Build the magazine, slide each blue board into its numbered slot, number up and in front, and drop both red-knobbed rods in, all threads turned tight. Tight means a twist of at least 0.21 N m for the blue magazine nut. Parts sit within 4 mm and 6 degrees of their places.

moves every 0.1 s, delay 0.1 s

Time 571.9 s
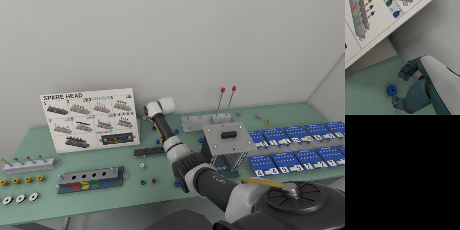C546 R477666395500600500438500579043t515518624i524576626m506576625r490541566l478540559e517617301 E472545

R500509499
R500517499
R500520499
R500519499
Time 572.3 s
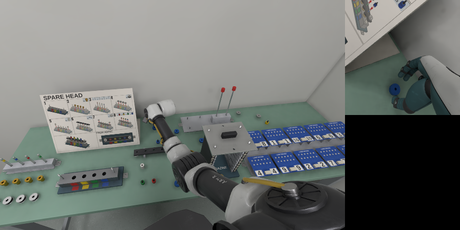C546 R477672395500600500438500579043t515518624i524576626m506576625r490541566l478540559e517616302 E472545

R500514499
R500507498
hold
hold
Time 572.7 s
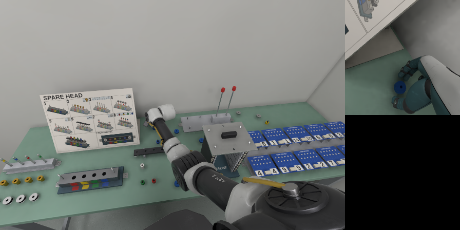C546 R477676395500600500438500579042t515518624i524576626m506576625r490541566l478540559e517616302 E472545

Rt500505500i500494500m500495500
hold
Ri500493499m500495500
Rt500504500i500493499m500495500
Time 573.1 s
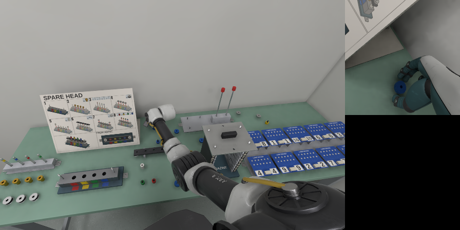C546 R477676395500600500438500579034t515522624i524570626m506571625r490541566l478540559e517616302 E472545

Rt500504500i500494500m500495500
Rt500504500m500495500
Rt500505500i500496500m500495500
Rt500505500i500494500m500495500
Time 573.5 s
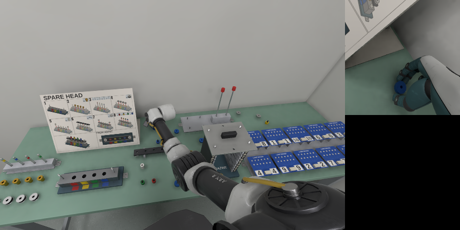C545 R477676395500600500438500579025t515524625i524564626m506565625r490541566l478540559e517616302 E472545

Rt500506500i500494500m500495500
Rt500502500i500499500m500499500
Rt500508498i499498499m500498499r500500499
Rt501514496i499496498m500495497r500500497l501500498
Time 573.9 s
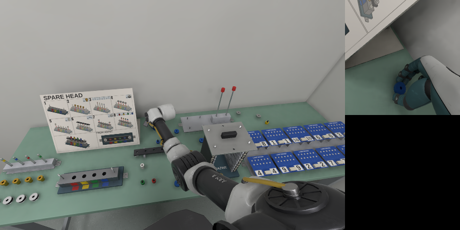C545 R477676395500600500438500579023t515524625i524562626m506563626r490541566l478540559e517616302 E472545

Rt501518495i499493497m499493496
Rt501516496m499493497r500500497l501500497
R500496499i499492498m499492497r500500497
R500490499l500500498
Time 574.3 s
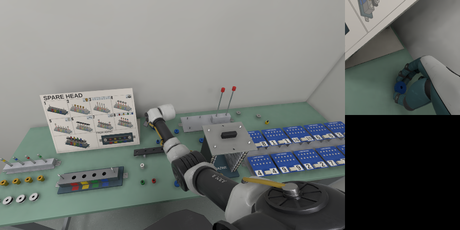C546 R477676395500600500438500579020t515527624i524561625m506563625r490541563l479540556e517616302 E472545

R499478500500499500500r500500497l500500498
R499465500
R500454502500494500500t501516496r500500497l500501498
R501448504500488500500
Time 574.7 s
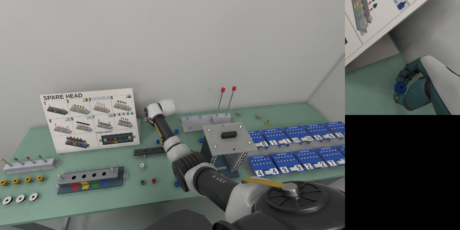C546 R477665396500600500436500577020t515527624i524561626m506563625r490540560l479540554e518616302 E472545

R501446506500482500500r500501497l500501498
R502444506500480500500
R504444504500479500500
R507444503500479500500r500501499l500501499
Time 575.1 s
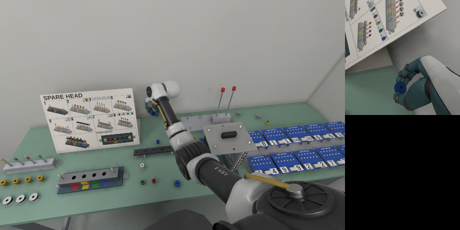C546 R478644398500600500419500558020t515527624i524561626m506563625r490541557l478541552e520609311 E472545

R510447501500480500500
R513452499500482500500
R512461498500486500500r499501499
R509473498499490500500
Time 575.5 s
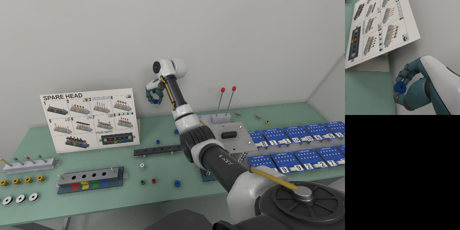C546 R483625399500600501407500536020t515527624i524561626m506563625r490542556l478542551e524601319 E472545

R504485498
R502493498500498500500
R500497498
hold
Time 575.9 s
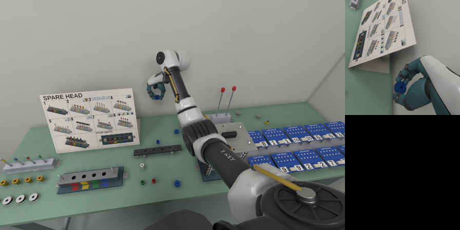C546 R484622398500600500405500532020t515527624i524561626m506563625r489543556l478542551e524599320 E472545

hold
B498501499
B491505496
B481512492
R500496495500500500500 B471518488
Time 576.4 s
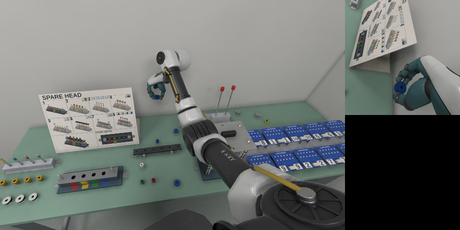C546 R484623397500600500405500532020t515527624i524561626m506563625r489543556l478542551e524599317 E472545

R499494492 B462523485
B454528482
B449532479
Rt502515496i498492497m501493498 B446534477
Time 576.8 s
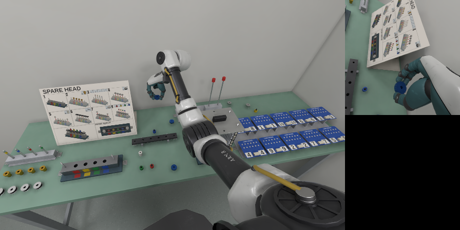C546 R484622397500600500405500532020t515527624i524561626m506563625r489543556l478542551e524599319 E472545

R499499500 B446534477
B446534478
Rt502513497i498493498m500493498 B447533478
Rt502511498i499494498m499494498 B452530480
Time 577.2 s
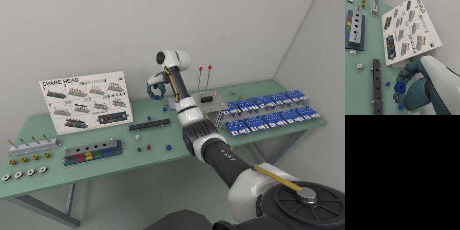C546 R484622399500600500405500532021t515527624i524561625m507563626r489543556l478542551e524599321 E472545

B458527482
B465522485
Rt501512497m500495498 B475515490
B485509494
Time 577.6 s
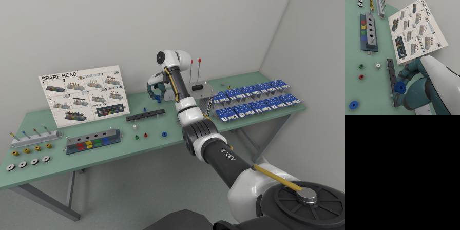C545 R484621400500600501405500532021t516526625i524561625m506563626r489543556l478542551e525599323 E472545

hold
hold
hold
hold
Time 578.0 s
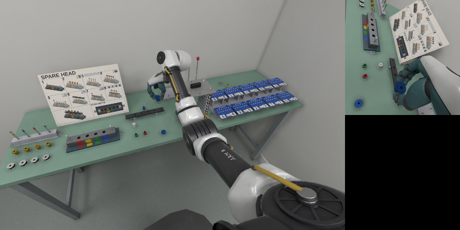C546 R484622399500600500405500532021t516526625i524561625m506563626r489543556l478542551e525598320 E472545

hold
hold
hold
hold
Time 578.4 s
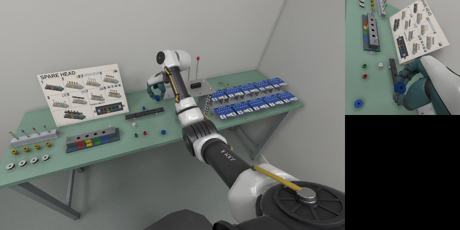C545 R484622398500600500405500532021t516526625i524561625m506563626r489543556l478542551e524599321 E472545

hold
hold
hold
R504495499
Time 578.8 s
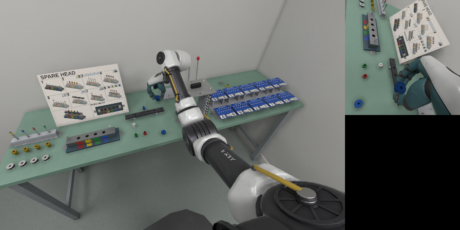C546 R484622398500600500405500532021t516526625i524561625m506563626r489543556l478542551e524599320 E472545

R509492499500499500500
R519486502500497500500
R528482504500495500500
R539477506500494500500
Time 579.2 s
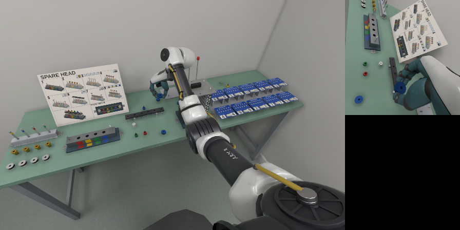C546 R491618400500600500404500528021t516526625i524561625m506563626r489543556l478542551e529596323 E472545

R545476506500492500500
R548476507500490500500
R548479507500488500500
R544486506500488500500
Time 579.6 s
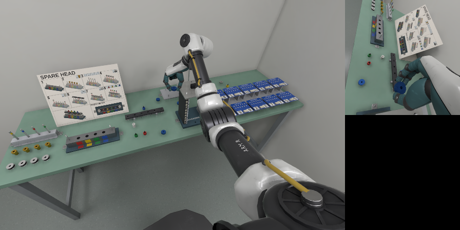C546 R509610403500600500401500516021t516526625i524561625m506563626r489543556l478542551e540588328 E472545

R537495504500489500500
R524504501500492500500
R513510500500495500500
R505513498
